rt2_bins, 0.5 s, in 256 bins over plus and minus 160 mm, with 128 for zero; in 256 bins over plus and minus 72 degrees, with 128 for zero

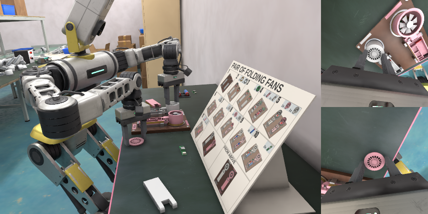R 313 -86 767, -1 0 -100, -51 -86 0, 57. L 339 188 825, 0 0 -100, -45 -89 0, 40. Base. Camera 749 -743 1155, -42 84 -33, 90 43 -5

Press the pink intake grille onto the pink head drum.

0 136 145 155 128 128 130 138 124 155 141 128 128 104 70 128 128 128
